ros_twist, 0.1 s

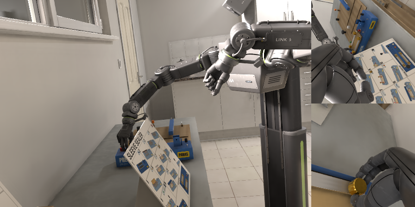R 605 -264 84, -1 -1 -100, 77 64 -1, 23, tips 11 21 104, 20 57 105, 4 56 105, -8 33 52, -18 33 47. L 471 269 367, 57 -2 -82, 34 92 21, 0, tips 15 -31 91, 16 -48 92, 6 -37 62, -8 -34 56, -18 -33 50. Base. Camera 1009 1031 535, -40 -90 -18, -90 42 -13

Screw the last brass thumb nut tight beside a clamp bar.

right_twist: {linear: {x: -0.005, y: 0.003, z: 0.004}, angular: {x: 0.07, y: -0.05, z: 1.31}}
right_gripper: {position: 0.017}
right_thumb: {thumb_x: 0.004, thumb_y: -0.048, thumb_z: 0.001}
right_index: {index_x: 0.000, index_y: 0.000, index_z: 0.000}
right_middle: {middle_x: 0.000, middle_y: 0.000, middle_z: 0.000}
right_ring: {ring_x: 0.000, ring_y: 0.000, ring_z: 0.000}
right_little: {little_x: 0.000, little_y: 0.000, little_z: 0.000}
left_twist: {linear: {x: -0.002, y: -0.003, z: 0.002}, angular: {x: 0.00, y: 0.00, z: 0.00}}
left_gripper: {position: 0.000}
left_thumb: {thumb_x: 0.000, thumb_y: 0.000, thumb_z: 0.000}
left_index: {index_x: 0.000, index_y: 0.000, index_z: 0.000}
left_middle: {middle_x: 0.000, middle_y: 0.000, middle_z: 0.000}
left_ring: {ring_x: 0.000, ring_y: 0.000, ring_z: 0.000}
left_little: {little_x: 0.000, little_y: 0.000, little_z: 0.000}
cmd_vel: {linear: {x: 0.000, y: 0.000}, angular: {z: 0.00}}
